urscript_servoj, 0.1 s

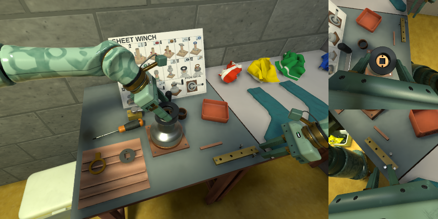R joints 87 72 -96 103 -81 62 -83, 469 -292 840, 8 57 -82, 99 -14 -1, 24. L joints 105 36 -100 102 -93 55 -32, 528 38 943, 12 -57 -81, -98 -21 0, 71. Torso joints 259. Base. Head 6 46. Camera 180 8 1295, 70 7 -72, 10 -100 0
servoj([1.5198, 1.2647, -1.6821, 1.7930, -1.4222, 1.0755, -1.4428]) # right
rq_move(200) # right
servoj([1.8405, 0.6345, -1.7469, 1.7842, -1.6233, 0.9659, -0.5525]) # left
rq_move(90) # left
set_torso([0.259])
set_base([0.000, 0.000, 0.0000])
set_head([0.0996, 0.7969])

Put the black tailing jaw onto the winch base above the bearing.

servoj([1.8352, 0.6339, -1.7516, 1.7786, -1.6222, 0.9687, -0.5681]) # left
rq_move(104) # left
set_base([0.000, 0.000, -0.0001])
set_head([0.1021, 0.7975])
